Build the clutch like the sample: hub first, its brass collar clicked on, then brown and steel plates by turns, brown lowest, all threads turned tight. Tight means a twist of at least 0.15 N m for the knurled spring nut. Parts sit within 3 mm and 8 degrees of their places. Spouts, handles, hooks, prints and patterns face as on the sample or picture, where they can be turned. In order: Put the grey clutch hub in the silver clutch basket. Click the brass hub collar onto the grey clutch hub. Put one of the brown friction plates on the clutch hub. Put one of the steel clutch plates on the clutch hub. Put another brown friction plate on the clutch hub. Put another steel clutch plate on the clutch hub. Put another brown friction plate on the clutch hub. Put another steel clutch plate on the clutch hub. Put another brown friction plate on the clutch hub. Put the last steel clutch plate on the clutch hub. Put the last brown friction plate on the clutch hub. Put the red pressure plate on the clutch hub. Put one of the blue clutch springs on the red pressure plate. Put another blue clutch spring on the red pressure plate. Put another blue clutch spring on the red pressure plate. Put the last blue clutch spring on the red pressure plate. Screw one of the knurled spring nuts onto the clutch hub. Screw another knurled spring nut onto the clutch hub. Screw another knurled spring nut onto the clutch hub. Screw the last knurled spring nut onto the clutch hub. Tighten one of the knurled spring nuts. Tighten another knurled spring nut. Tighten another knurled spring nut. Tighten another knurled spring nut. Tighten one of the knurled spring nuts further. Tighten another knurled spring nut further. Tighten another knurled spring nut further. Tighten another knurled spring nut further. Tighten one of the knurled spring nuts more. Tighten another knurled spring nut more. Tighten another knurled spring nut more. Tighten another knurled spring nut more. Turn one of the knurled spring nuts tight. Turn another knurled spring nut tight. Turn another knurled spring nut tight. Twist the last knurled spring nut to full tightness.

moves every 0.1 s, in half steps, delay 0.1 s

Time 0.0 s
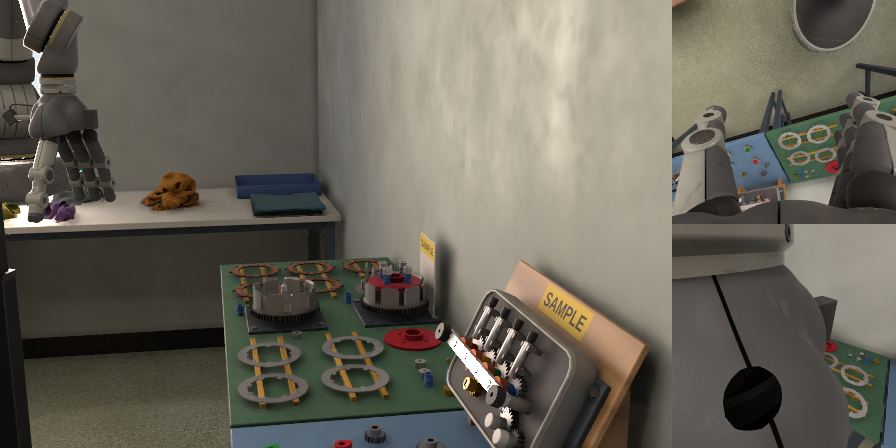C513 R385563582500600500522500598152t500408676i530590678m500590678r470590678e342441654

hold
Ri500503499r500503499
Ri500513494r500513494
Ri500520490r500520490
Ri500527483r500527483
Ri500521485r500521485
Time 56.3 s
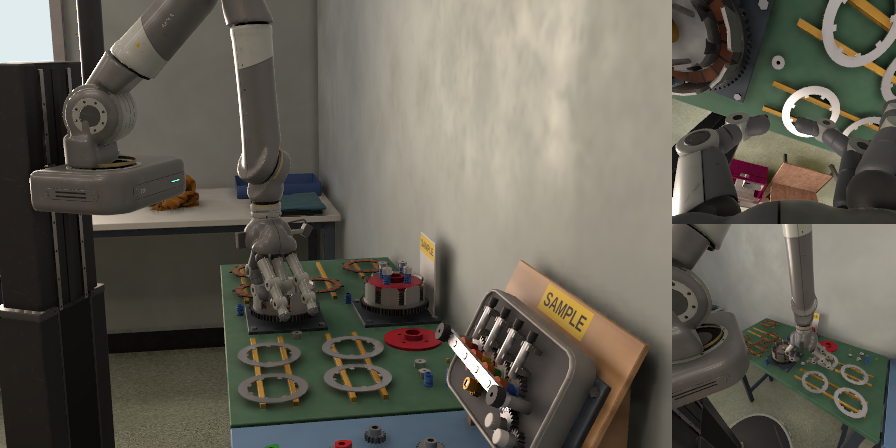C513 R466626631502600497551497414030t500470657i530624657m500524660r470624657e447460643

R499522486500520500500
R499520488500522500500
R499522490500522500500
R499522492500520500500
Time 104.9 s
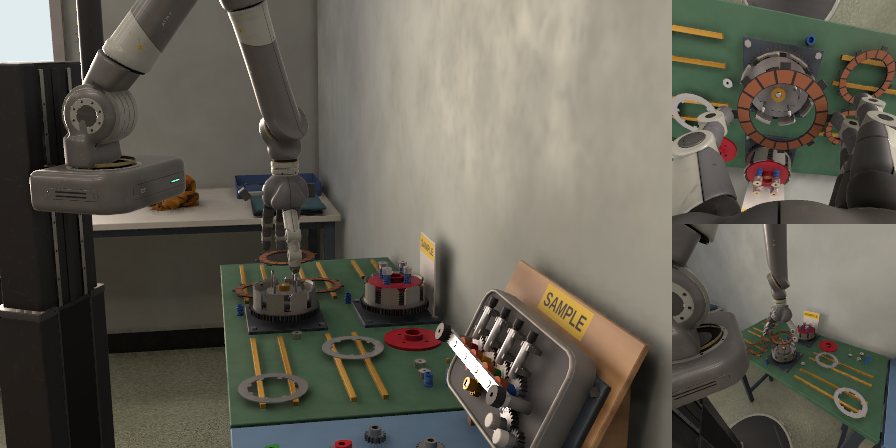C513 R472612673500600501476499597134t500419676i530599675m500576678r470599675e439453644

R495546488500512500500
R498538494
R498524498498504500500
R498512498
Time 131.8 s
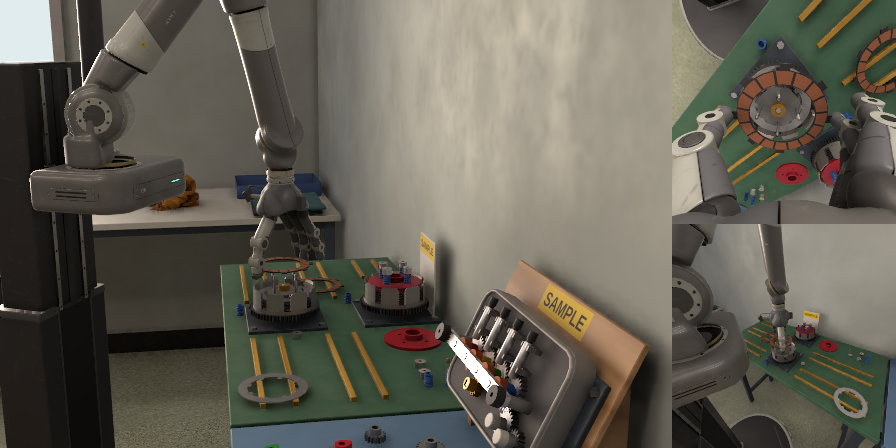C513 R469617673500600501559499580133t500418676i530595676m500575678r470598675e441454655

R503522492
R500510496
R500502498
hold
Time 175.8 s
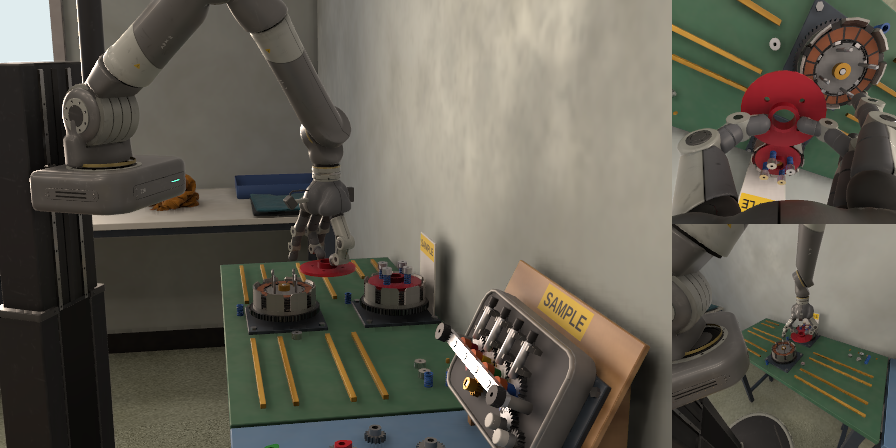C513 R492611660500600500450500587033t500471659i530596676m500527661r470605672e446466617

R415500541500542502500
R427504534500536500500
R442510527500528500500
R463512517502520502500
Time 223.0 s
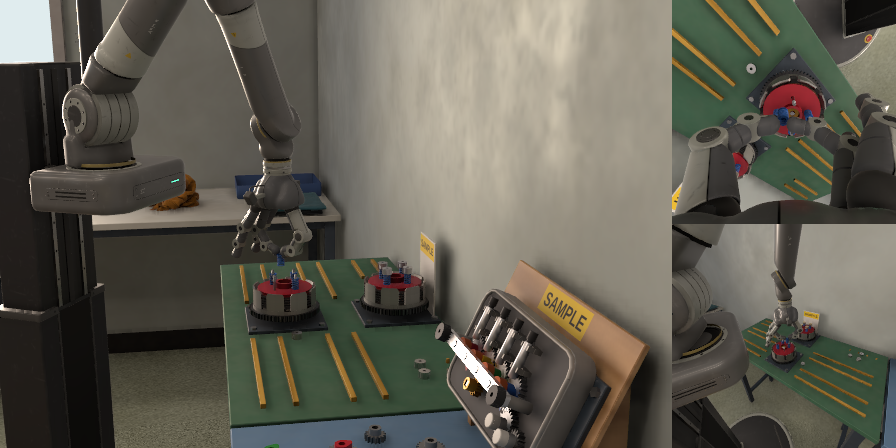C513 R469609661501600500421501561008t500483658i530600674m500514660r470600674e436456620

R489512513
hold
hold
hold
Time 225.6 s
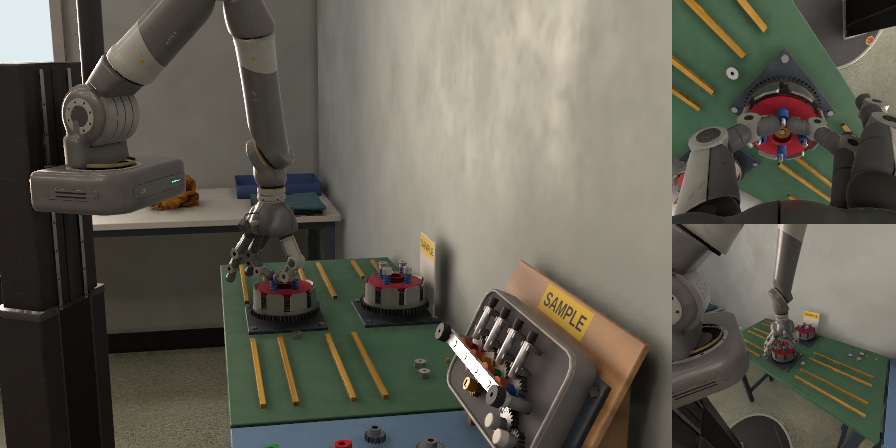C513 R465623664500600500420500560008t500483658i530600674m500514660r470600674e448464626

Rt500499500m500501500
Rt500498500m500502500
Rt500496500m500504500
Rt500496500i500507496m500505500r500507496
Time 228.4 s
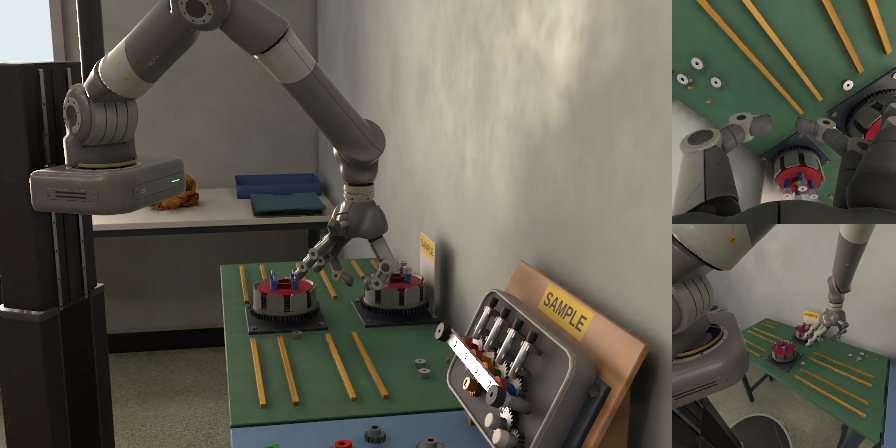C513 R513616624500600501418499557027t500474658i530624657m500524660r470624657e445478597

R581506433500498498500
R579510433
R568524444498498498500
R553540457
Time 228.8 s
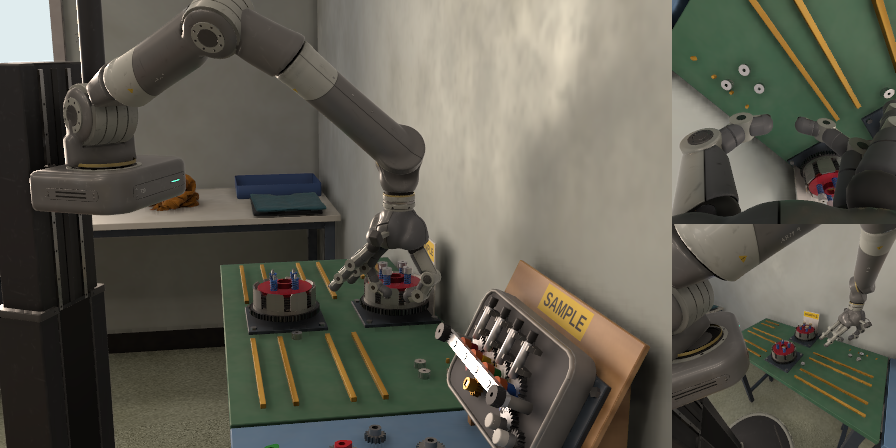C513 R530618609500600501417499556027t500474658i530624657m500524660r470624657e451489594

R536554473
R523564482
R511566489500498498500
R508562495e514550495
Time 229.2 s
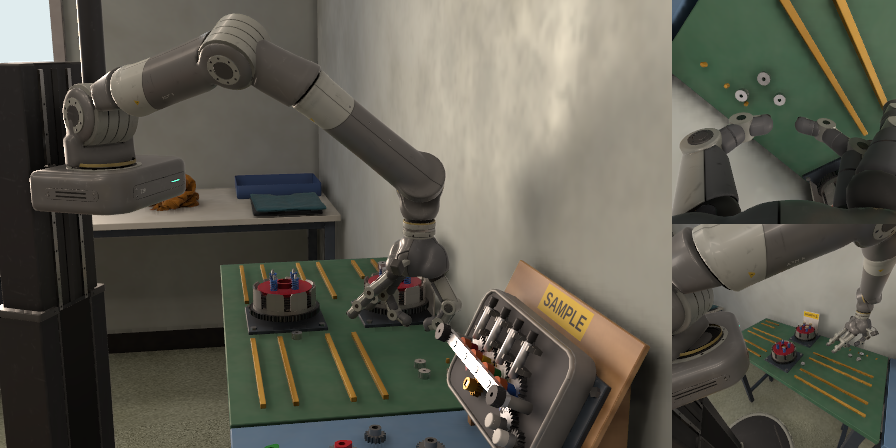C513 R537631603500600500416499555027t500474658i530624657m500524660r470624657e457502594

R504546498e510536497
R502528498e506520500
R502512500e502508500
R500504500e502504500
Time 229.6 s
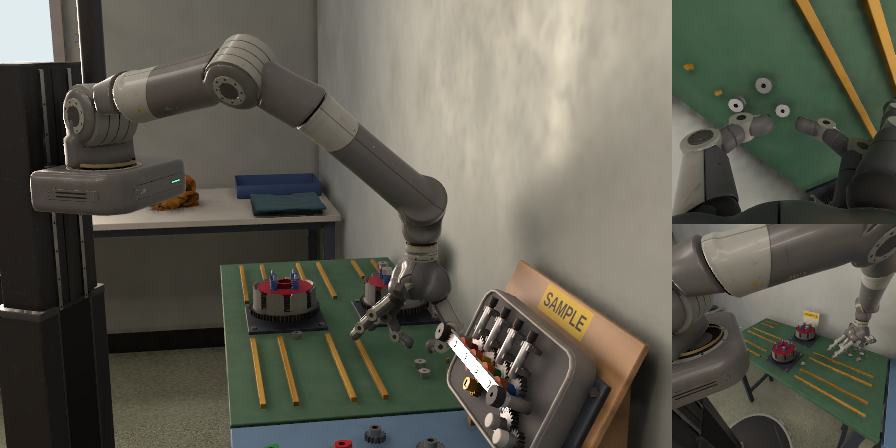C513 R538640603500600500416500554027t500474658i530624657m500524660r470624657e459510593

hold
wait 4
R500506500
R500514500
R500520498
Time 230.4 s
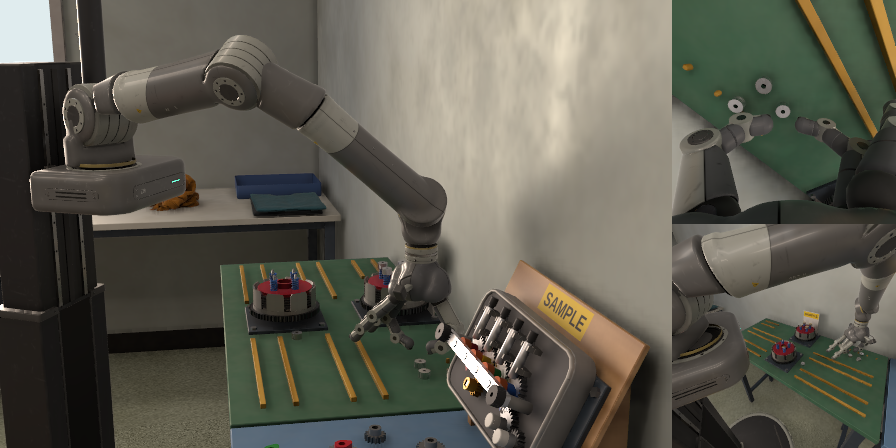C513 R538640603500600500416500554027t500474658i530624657m500524660r470624657e460511593

R500520498
R498518500
R498514502
R500508500
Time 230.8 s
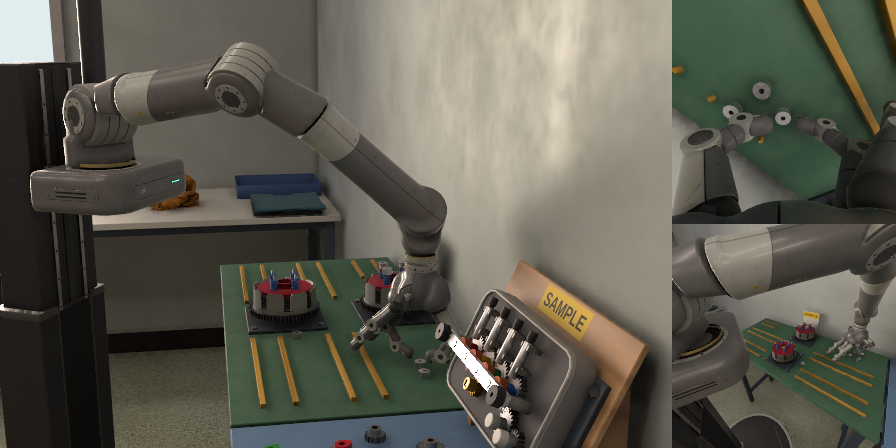C513 R538645602500600500416500554027t500474658i530624657m500524660r470624657e461514593

hold
R500500500
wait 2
Rt500507500m500495500
hold
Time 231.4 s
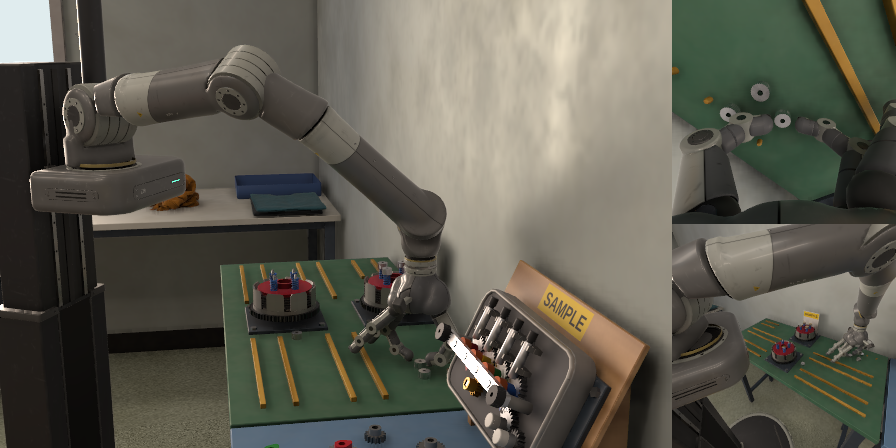C513 R538646602500600500416500554027t500474658i530624657m500524660r470624657e461515593

Rm500495500
Rt500504500m500495500
Rt500497500m500495500
Rt500499499i500500501m500498499
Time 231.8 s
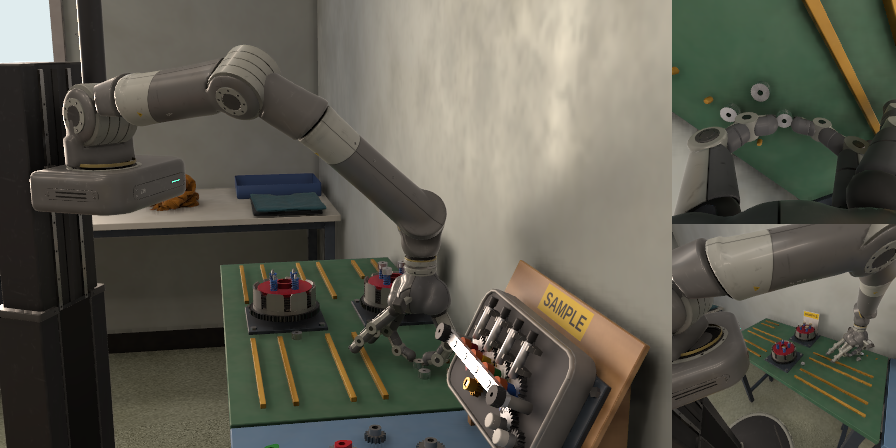C513 R538646602500600500416500554015t500480658i530624657m500519660r470624657e461515593

Rt500501498i500495504m500496497r500495504
Ri500493506r500493506
Rt500504498i500492506m500496498r500492506
Ri500492506r500492506
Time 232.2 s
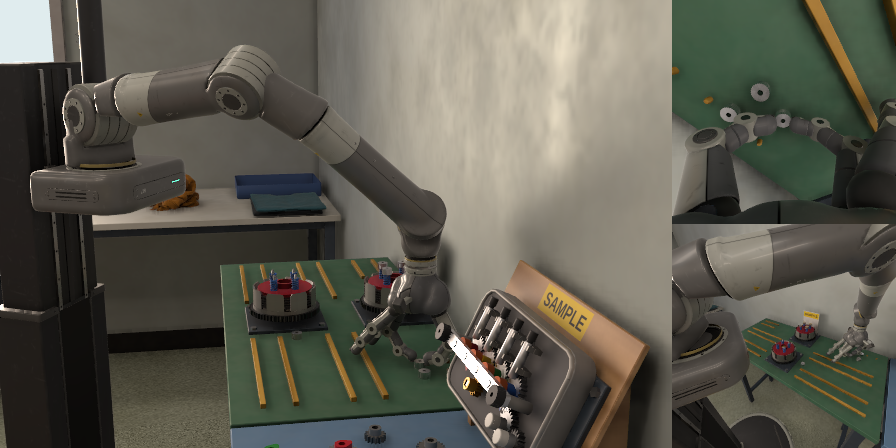C513 R538646602500600500416500554015t500479658i530621660m500517659r470620660e461515593

Rt500503499i500492506r500492506
Ri500492505r500492505
Ri500492505r500492505
R502496500i500492505r500492505
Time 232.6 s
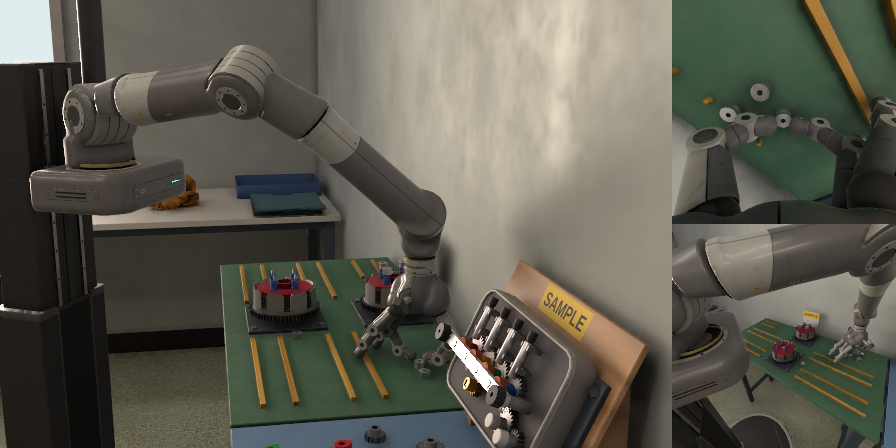C513 R538646603500600500416500554014t500479658i530613666m500517660r470611668e461515593

R502488500i500492505r500492504
R502478500
R500470500i500493504
R496456502i500494504
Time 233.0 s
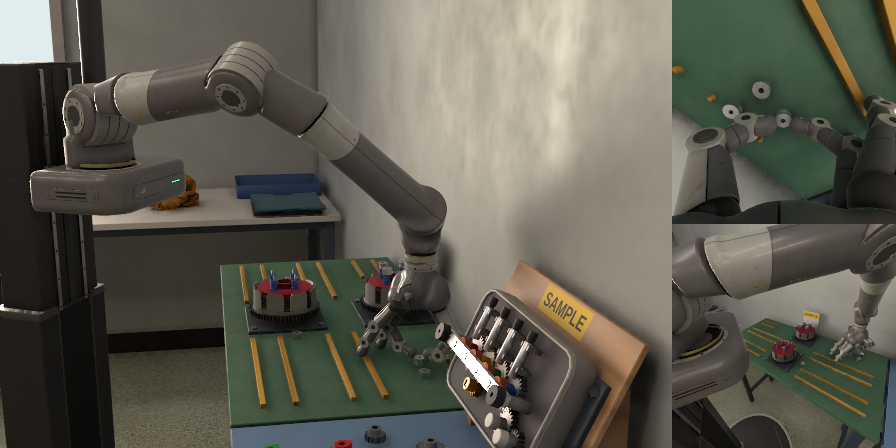C513 R538643603500600500416500554014t500479658i530607670m500517660r470601673e460513593

R494440504
R487426513
R476416524500502502500e472432500
R461426539
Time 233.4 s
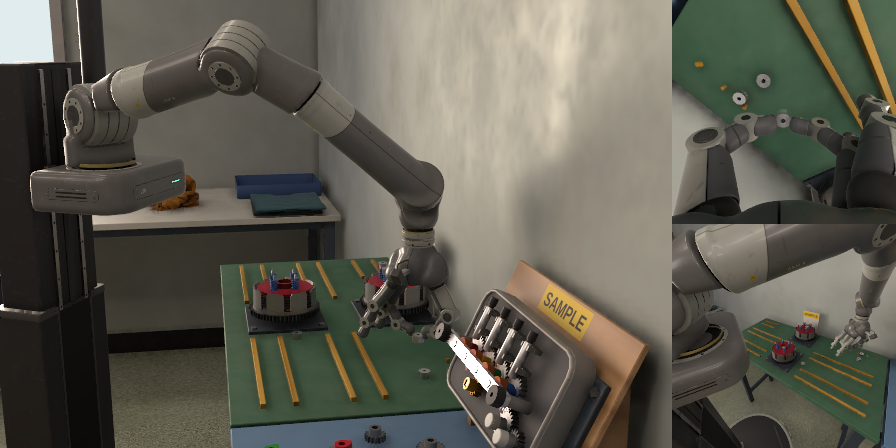C513 R537631604501600500416501554014t500479658i530601673m500517660r470600673e457503593

R444452555500502500500
R433474568
R428484572500502502500
R428488572
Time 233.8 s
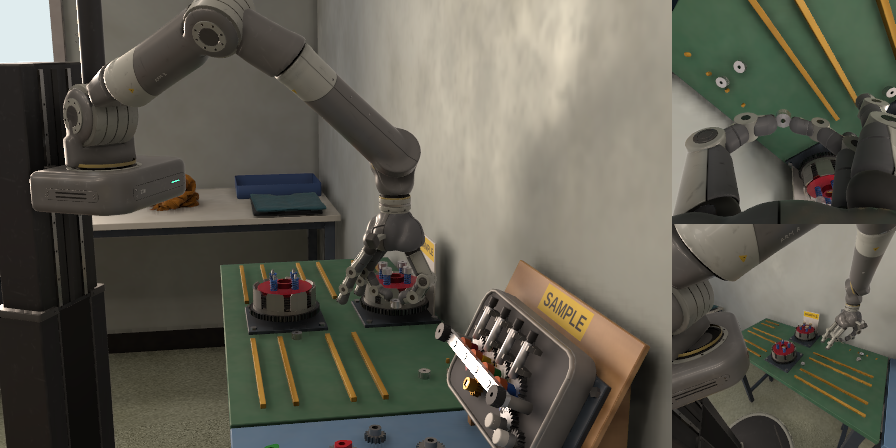C513 R525619615501600500417501556014t500479658i530601674m500517660r470600673e450487595

R430490572
R428490572e484462519
R428490572502502502500
R428490570
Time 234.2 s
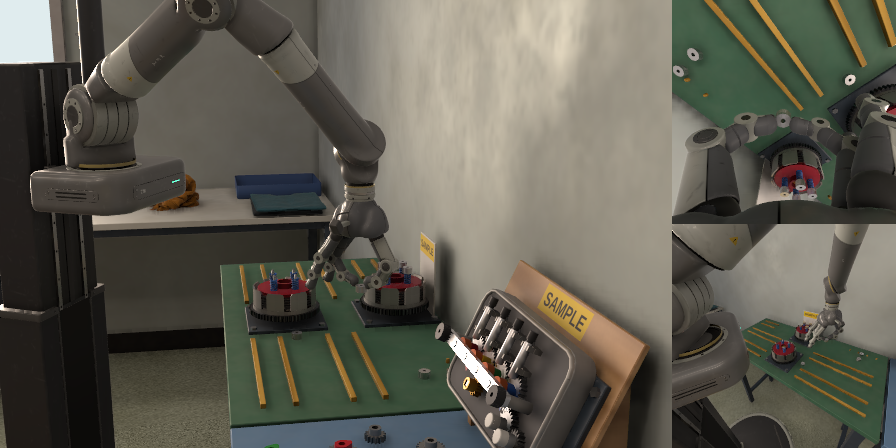C513 R509616632501600499417501556014t500479658i530601674m500517660r470600673e446477601

R428490572500502502500
R430488572
R430488572
R428490572
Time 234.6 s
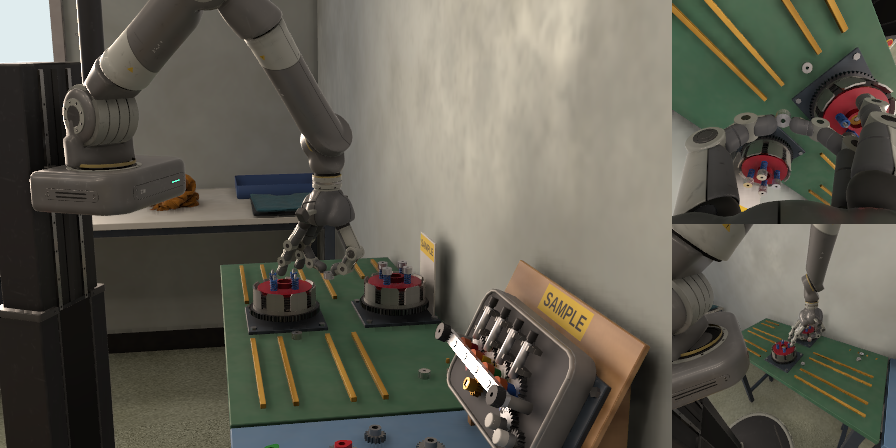C513 R493614648501600499418501558014t500479658i530601674m500517660r470600673e444468609

R428490572502502502500
R430488570
R430488570e494476543
R437494563500502500500e499484540
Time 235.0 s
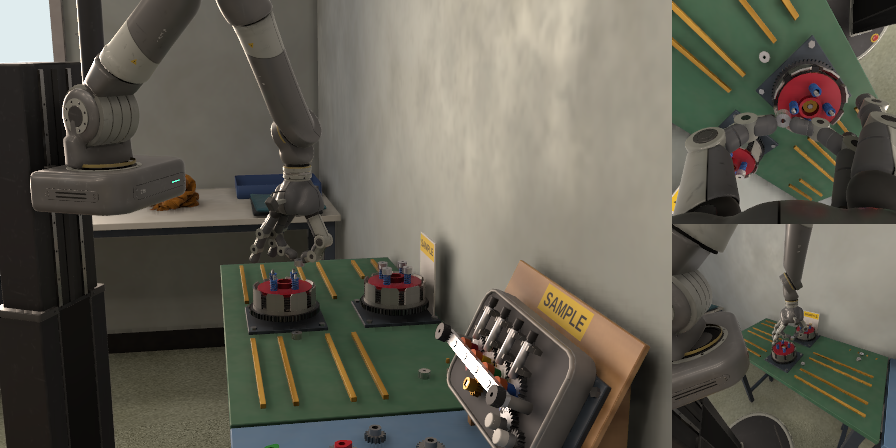C513 R477611664500600500419500559014t500479658i530601674m500517660r470600673e442461620

R450502550e503492538
R463508537e508498529
R478512522e512504519
R489510511e511506509
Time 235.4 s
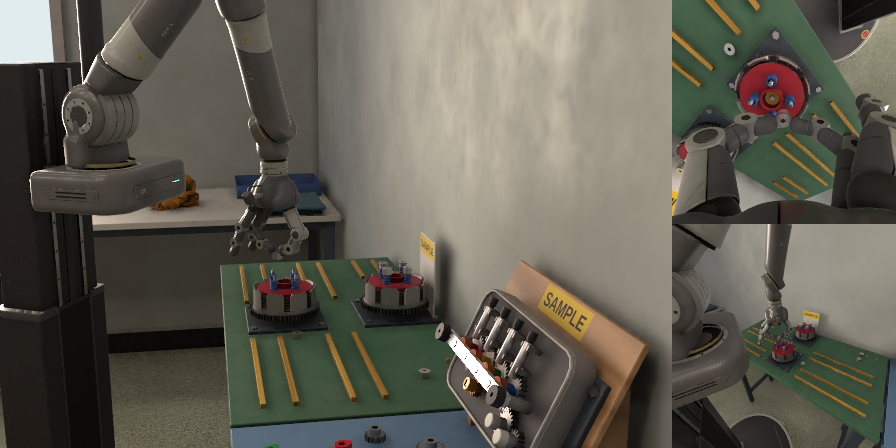C513 R466611675501600499420501559014t500479658i530601674m500517660r470600673e442458629

Re504504502
hold
R500500498
hold
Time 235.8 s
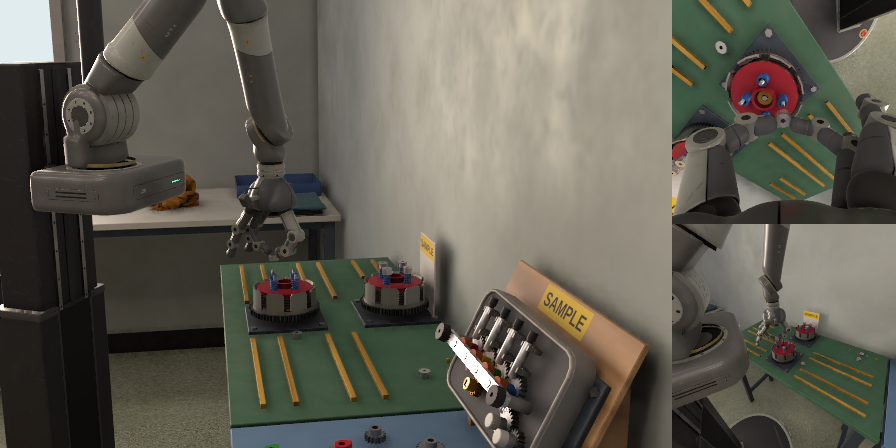C513 R464613677500600500420501559014t500479658i530601674m500517660r470600673e443459630

hold
hold
hold
R500506498
R500512498t500504498i500499500m500496499
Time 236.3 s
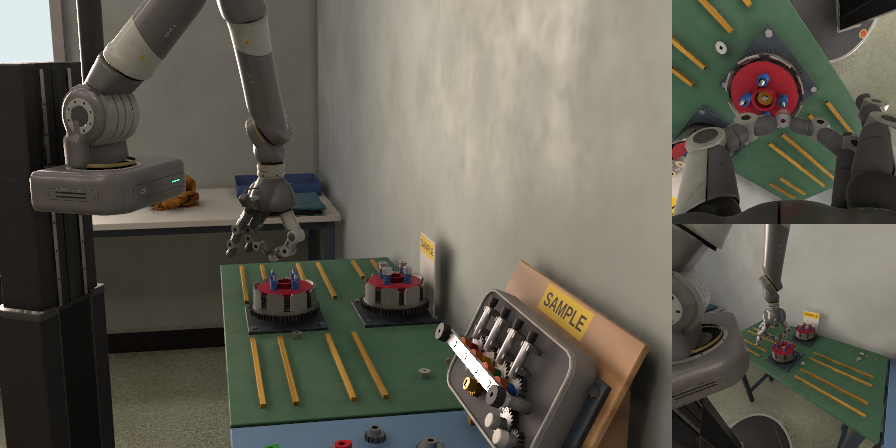C513 R464613677500600500419500559014t500479658i530601674m500517660r470600673e443459630

R498514498
R498514496
R498514496
R500512496
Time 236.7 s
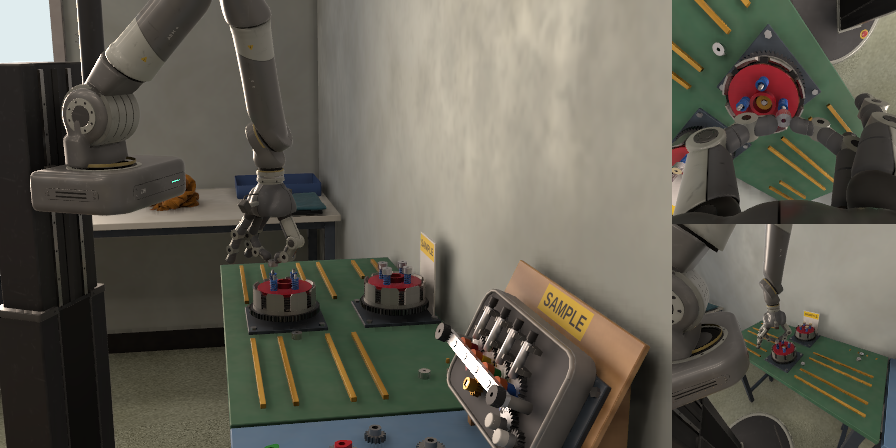C513 R464616676500600500420500559014t500480658i530600674m500517660r470600673e445460631

R500506498
hold
hold
hold
hold
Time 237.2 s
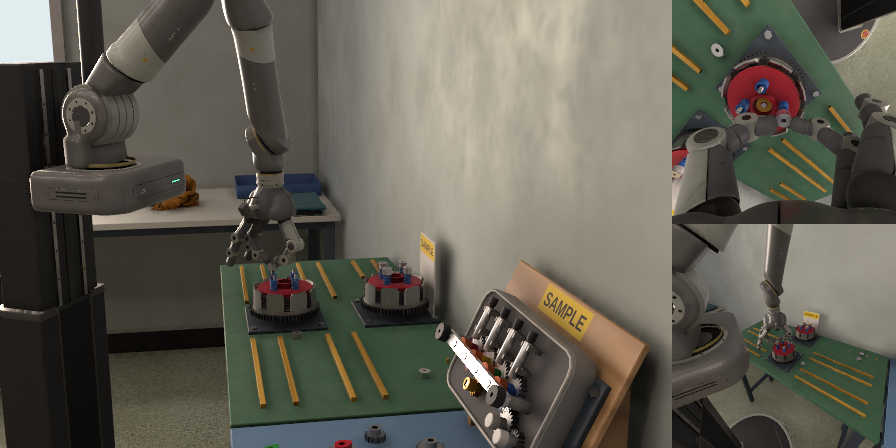C513 R464617676500600500419500559014t500480658i530600674m500517660r470600673e447461632

R500502500
R498504500
R498506500
R500508500
R500508500
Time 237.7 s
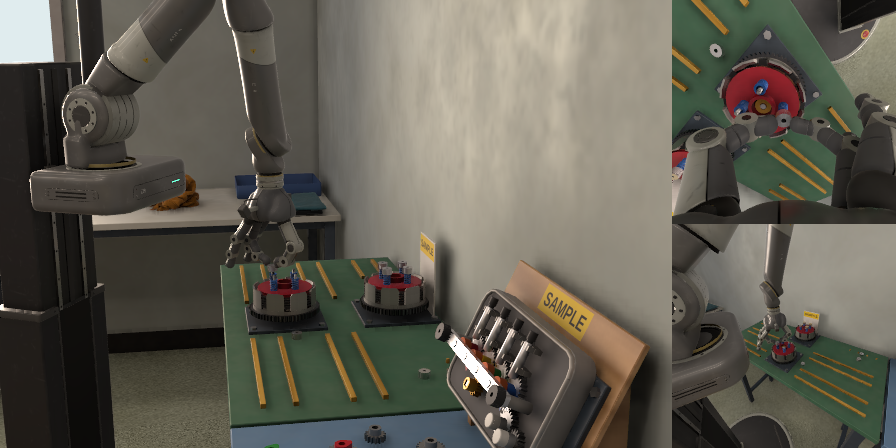C513 R464619676500600500419500559014t500480658i530600674m500517660r470600673e447462632

R500506500
R500504500
hold
hold
R500504500500524500500
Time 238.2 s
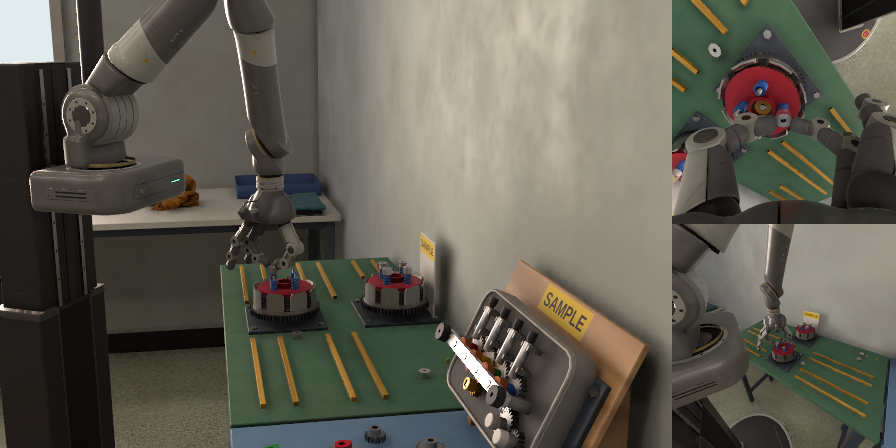C513 R464619675500600500420500559014t500480658i530600674m500517660r470600673e448462633

R500504500500550500500
R502502500500572502500
R502502500500586502500
R502502500500592500500
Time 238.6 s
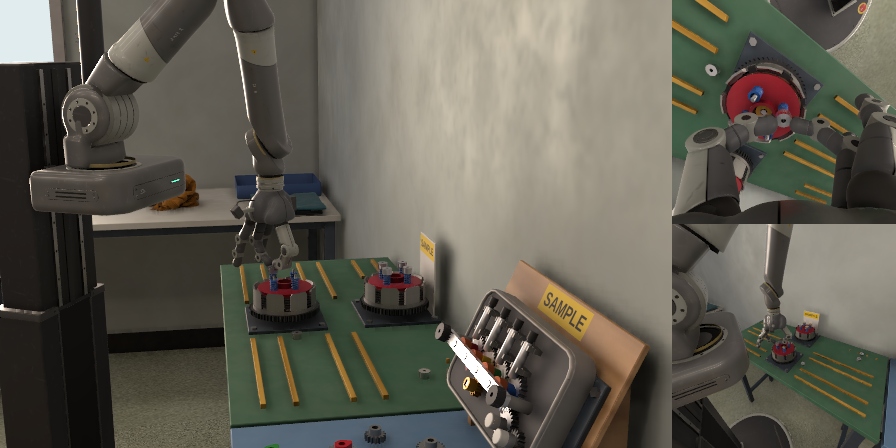C513 R464619675500600500444500583014t500480658i530600674m500517660r470600673e448462634

R500502500500594500500
R500502498500594500500
R500502498500594500500
R500502498500594500500
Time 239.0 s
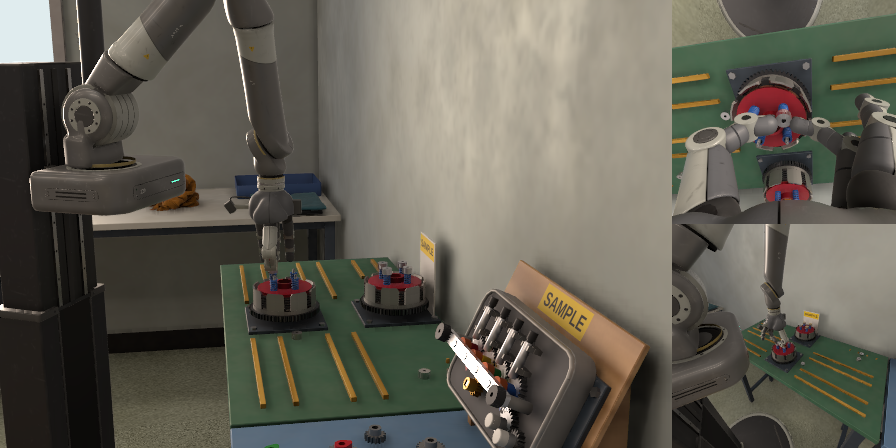C513 R464619675500600500511500599014t500480658i530600674m500517660r470600673e446460640

R500502498500594500500
R500502498500594500500e494494527
R500502498500592500500
R500502498500592500500
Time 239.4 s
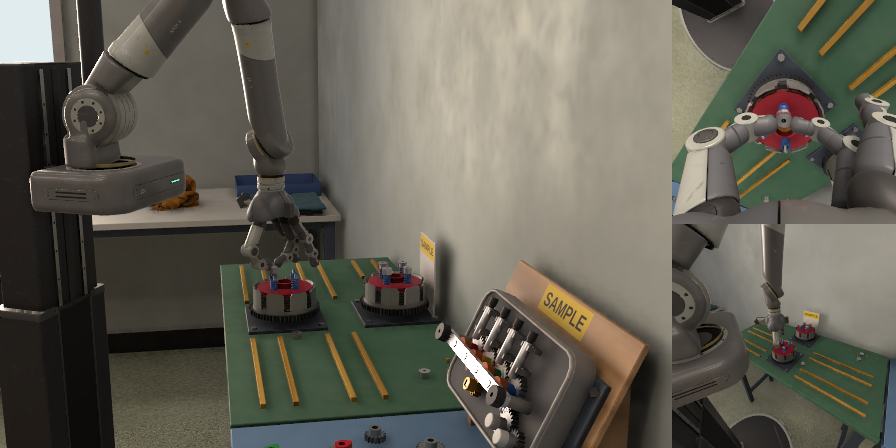C513 R464619675500600500574500568014t500480658i530600674m500517660r470600673e445458646

R500502498500594500500
R498502498500594500500
R498502498500594500500
R498502498500594500500
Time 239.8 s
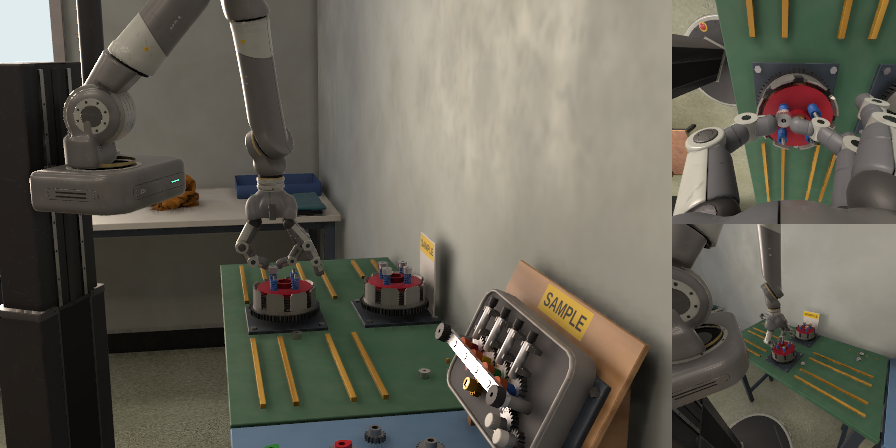C513 R464620675500600500600500503014t500480658i530600674m500517660r470600673e443456653

R498502500500594500500
R498502500500594500500
R498502500500592500500
R498502500500594500500
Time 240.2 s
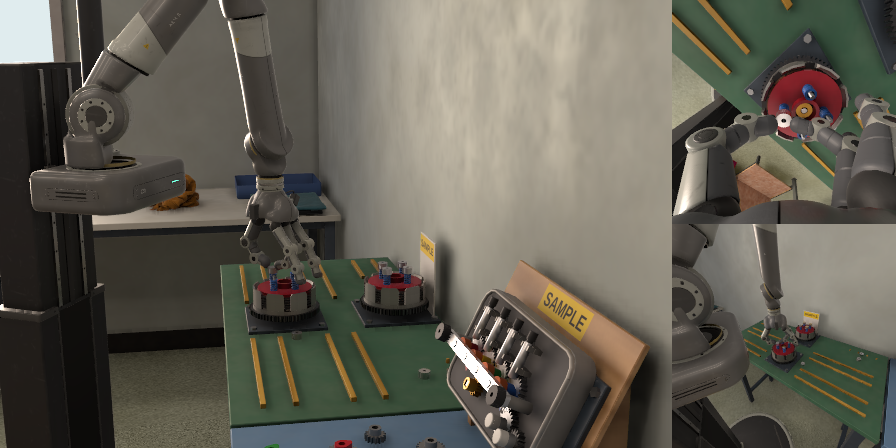C513 R464620675500600500577500437014t500480658i530600674m500518660r470600673e441455659

R498502500500594500500e497500516
R498502500500592500500
R498502500500590500500
R500502500500578500500
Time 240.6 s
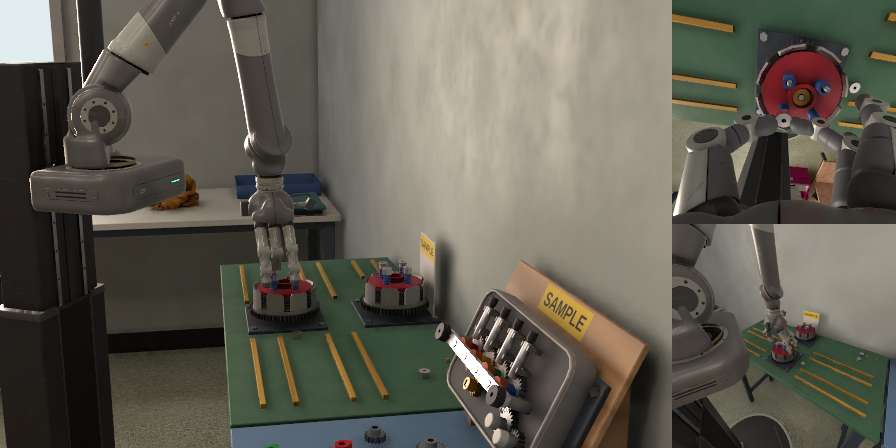C513 R463620675500600500517500401014t500480658i530600674m500517660r470600673e440455663

R500502500500560500500
R500502500500534500500
hold
hold
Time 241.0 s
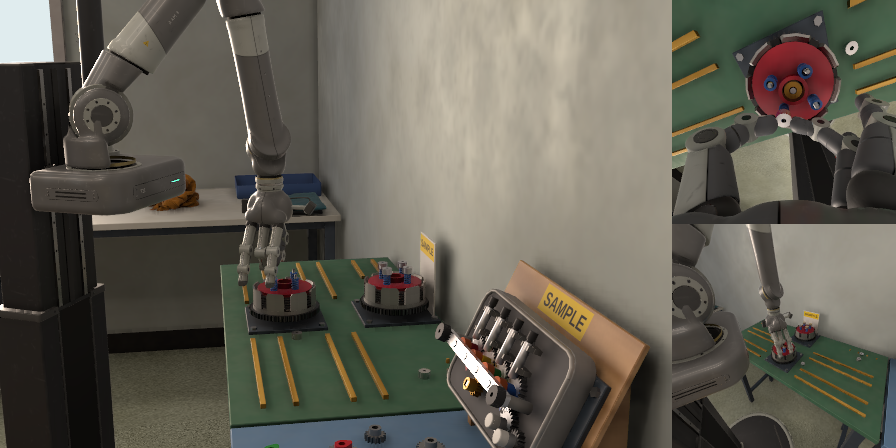C513 R463620675500600500473500404014t500480658i530600674m500517660r470600673e438455667

Rt500502499
Rt500501500m500499500
Rt500499500m500501500
Rt500498500m500502500
Rt500496500m500504500
hold
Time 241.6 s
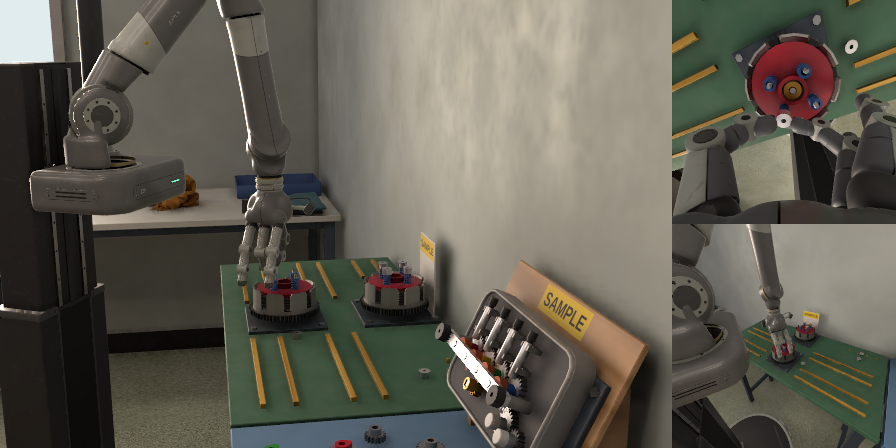C513 R463620675500600500472500404016t500479658i530600674m500519660r470600673e438455667

Ri500506497m500503500r500506497
Ri500514492r500515491
Ri500516490r500518489
Ri500515489r500516489
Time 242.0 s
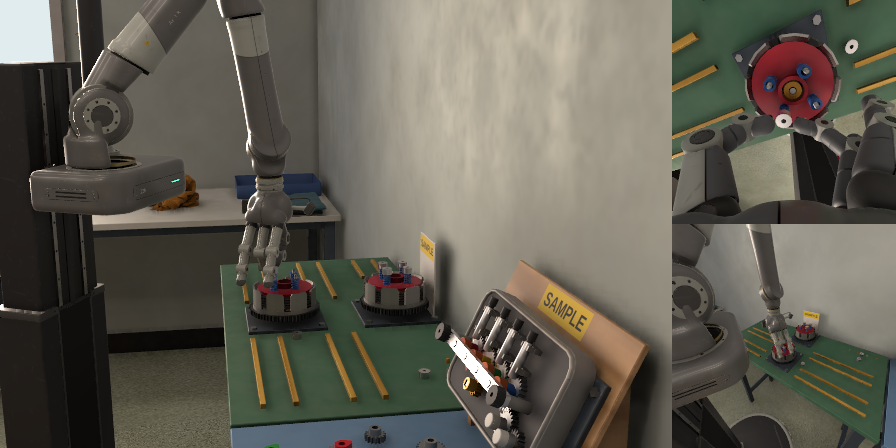C513 R463620675500600500472500404022t500476658i530609669m500522660r470610668e439455667

Ri500511491r500510492
Ri500508494r500506495
Ri500505496
R500498500r500502498
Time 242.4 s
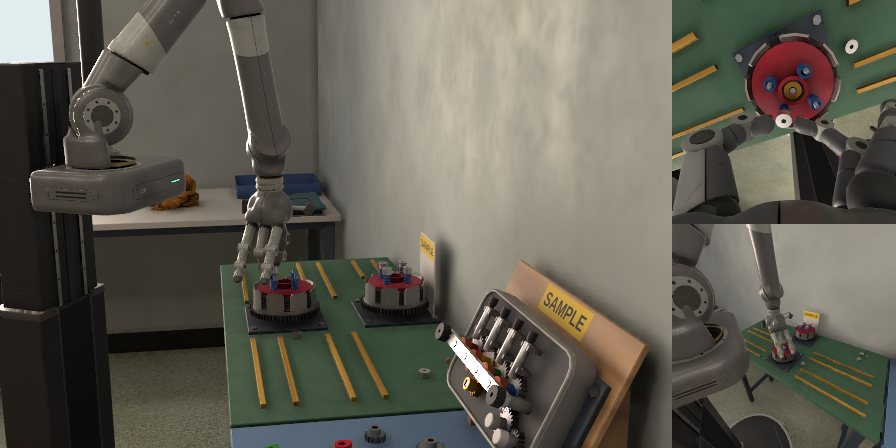C513 R463620675500600500472500404023t500476658i530624658m500522660r470623658e439455667

R500490500
R500478498500498500500t500498500i500503497m500502500
R509466487500482500500
R524464472500462500500
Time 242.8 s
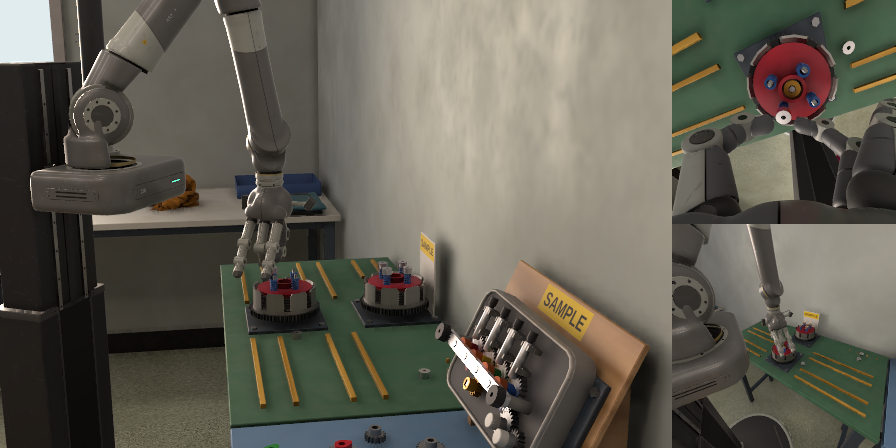C513 R463617675500600500473500404024t500476658i530621660m500523660r470624657e436453666

R542484452500446502500
R557506439500438502500
R565518432500434500500
R562518431500432500500
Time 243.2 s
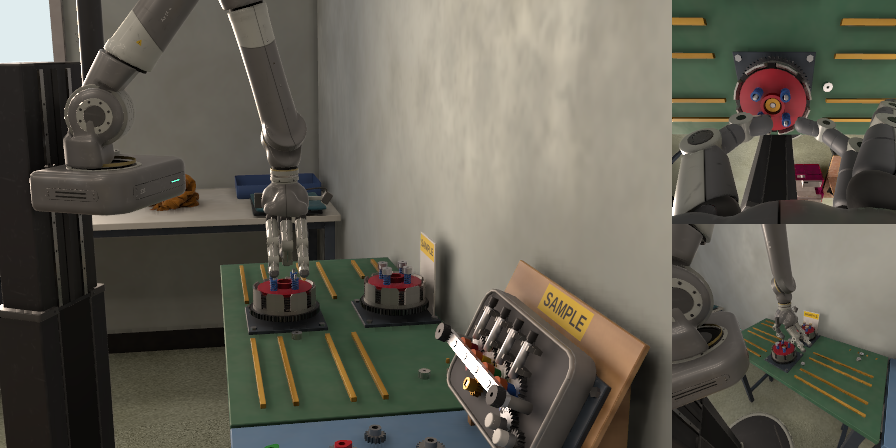C513 R474614664500600500517500401027t500474658i530622659m500524660r470624657e438452654

R560518431500432500500
R562518429500434500500
R562518431500434498500
R562518431500434498500
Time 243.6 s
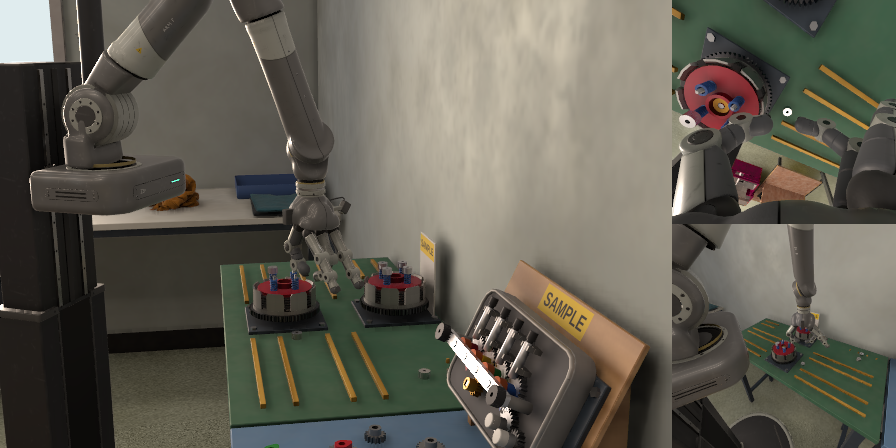C513 R486618650499600500559500419027t500474658i530622659m500524660r470624657e446459638

R562518431500432500500
R562518431500432500500
R562518431500434498500e512546427
R562516431500434498500e510548429
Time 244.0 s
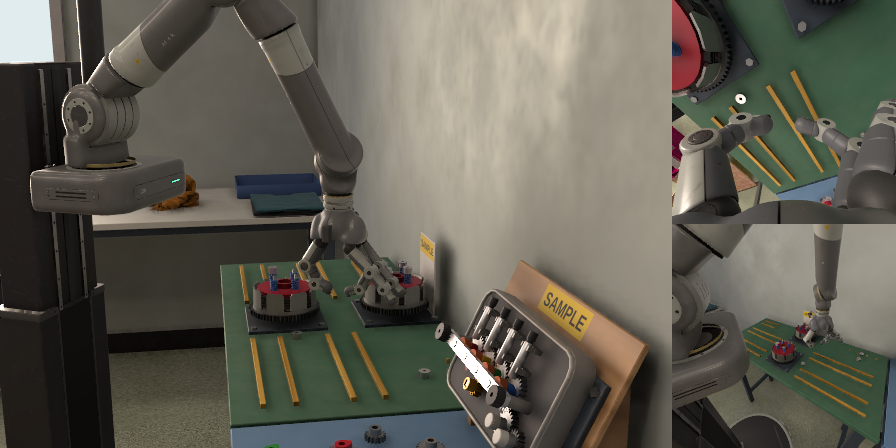C513 R502623633499600500594501466027t500474658i530622659m500524660r470624657e451468622

R562516431498434498500e511550435
R562518431498432498500e509554441
R562520431500432498500
R562518431500434498500
